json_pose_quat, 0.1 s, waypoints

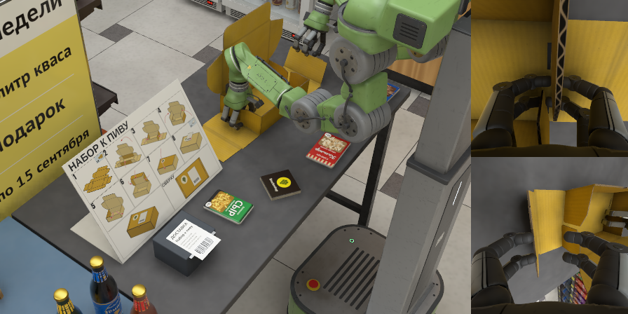R 487 -223 82, 1 51 -86, 1 86 51, 41, tips 19 -29 129, 18 28 130, -18 28 130, -18 -29 129. L 498 115 -3, 1 0 -100, 1 100 0, 0, tips 19 10 127, 18 -3 127, -18 -15 127, -18 1 127. Base. Camera -436 1265 1298, 45 -55 -70, -77 -64 0
{"right": {"position": [0.487, -0.223, 0.082], "rotation": [0.005, 0.005, 0.965, 0.263], "gripper": 0.041, "thumb": [0.019, -0.029, 0.129], "index": [0.018, 0.028, 0.130], "middle": [-0.018, 0.028, 0.130], "ring": [-0.018, -0.029, 0.129]}, "left": {"position": [0.498, 0.115, -0.003], "rotation": [0.004, 0.006, 1.000, 0.000], "gripper": 0.000, "thumb": [0.019, 0.010, 0.127], "index": [0.018, -0.003, 0.127], "middle": [-0.018, -0.015, 0.127], "ring": [-0.018, 0.001, 0.127]}, "base": [0.000, 0.000, 0.000]}

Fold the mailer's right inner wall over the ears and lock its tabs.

{"right": {"position": [0.488, -0.251, 0.068], "rotation": [0.003, 0.007, 0.963, 0.268], "gripper": 0.043, "thumb": [0.019, -0.030, 0.130], "index": [0.018, 0.029, 0.130], "middle": [-0.018, 0.029, 0.130], "ring": [-0.018, -0.030, 0.130]}, "left": {"position": [0.496, 0.115, -0.018], "rotation": [-0.001, 0.007, 1.000, 0.000], "thumb": [0.019, 0.005, 0.127], "index": [0.018, 0.005, 0.125], "middle": [-0.018, -0.009, 0.126], "ring": [-0.018, -0.005, 0.124]}, "base": [0.001, 0.000, 0.000]}
